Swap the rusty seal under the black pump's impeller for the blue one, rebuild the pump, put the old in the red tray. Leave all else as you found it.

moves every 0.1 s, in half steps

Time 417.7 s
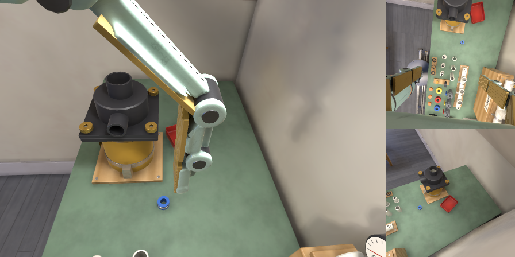C544 R481548280500600500599500510176e408391220

R500500500500500500460
R502500514500520500460
R505502535500550500460
R506504552500572500460
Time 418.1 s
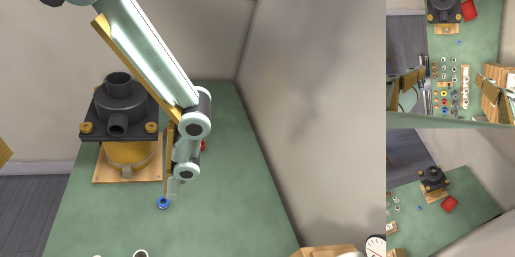C544 R481548284500600500599500487151e409392222

R508504556500578500460
R508502556500580500460
R508504556502580499460
R508504556502580499460
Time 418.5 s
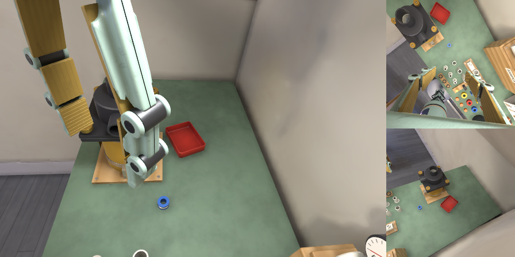C544 R483549296500600499576499435093e413395230

R507502554502578499460
R508506556502578499460
R507506554502578499465
R508506556504578498500
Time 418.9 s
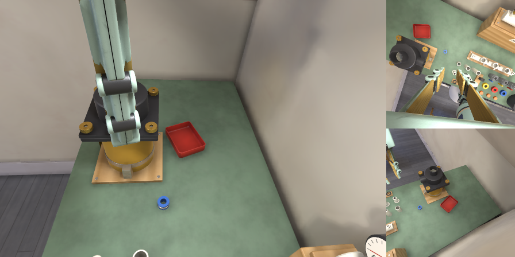C544 R484550307500600499529499404036e416399237

R508506556504580498500
R507506554502580499500
R509508553502578499500
R507508554502578499500
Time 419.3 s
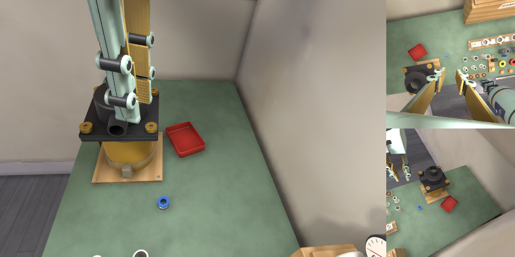C544 R486551319500600499472499404036e419403245

R507508554504580498500
R508508556504580498500
R507510554502578499500
R507510554502578499500
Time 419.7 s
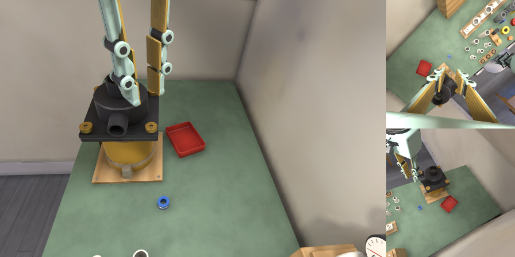C544 R488553330500600499425499434036e422408252

R509512553502580499500
R509514553504580498500
R506514552504576498500
R505514550504572498500
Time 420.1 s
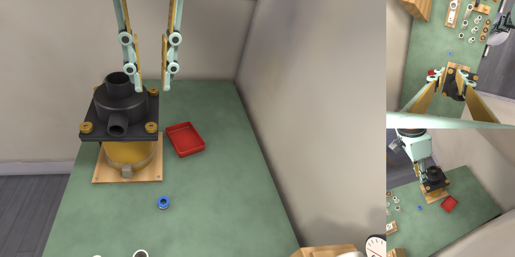C544 R489555341500600499401500485036e425413260

R504510533502552499500
R503506516502524499500
R502500504502506499500
R500498500
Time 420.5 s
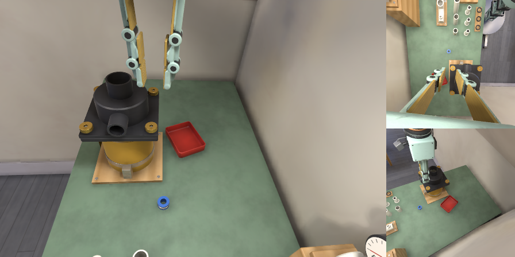C544 R490556344500600499400500502036e426416263

hold
hold
R491526509503500501500
R482560515
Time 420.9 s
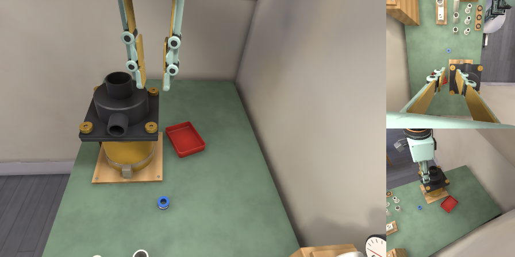C544 R489560345500600500400500502036e426416263

R482598515502500504500
R487614510503498503500
R496608506503498503500
R496590502
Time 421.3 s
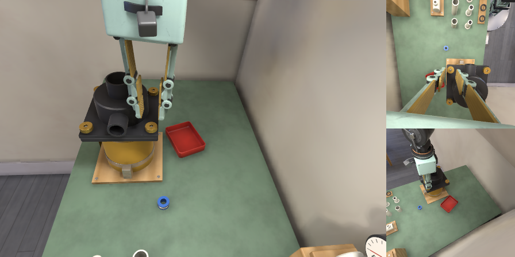C544 R487579347498600501400498501036e431424271

R500566500503500501500
R499550498
R499528498
R500512500
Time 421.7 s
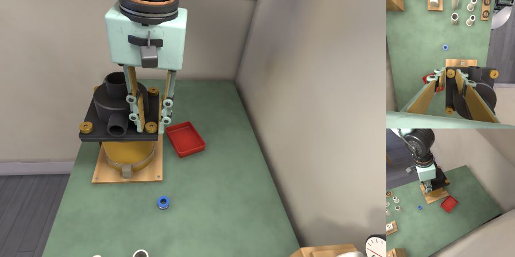C544 R486591347497600502400497502036e434429275

hold
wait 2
R500500500500500500464
hold
hold
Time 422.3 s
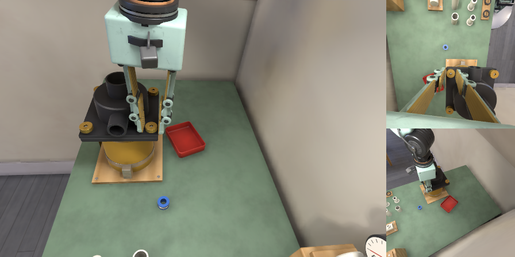C544 R487591347497600502400497501032e434429275

hold
hold
hold
hold
hold
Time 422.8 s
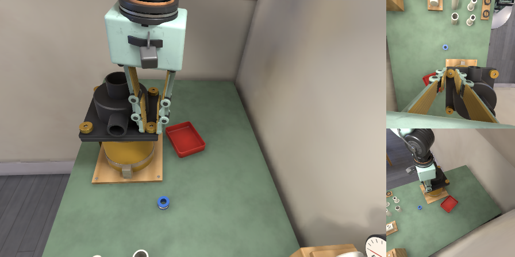C544 R486591347497600502400497501027e434429275

R500500500502466499500
R500500500504434498500
R500500500503416497500
R500500500503416497500
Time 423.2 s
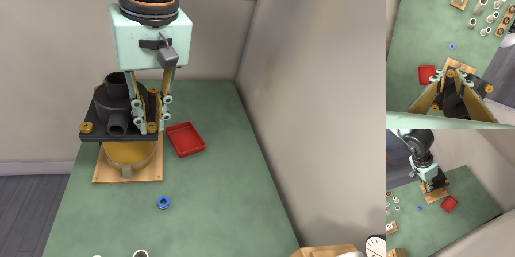C544 R486591347497600502410498457026e434429274

R500500500501416497500
R500500500503416497500
R500500500503416497500
R500498500504416498500
